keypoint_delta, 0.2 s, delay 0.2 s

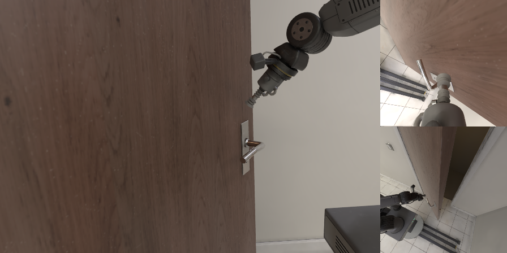R 127 156 746, -60 76 27, -59 -64 48, 40. Camera 1306, -2 26 97, 100 7 0

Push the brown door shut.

R448521484466479504468464480
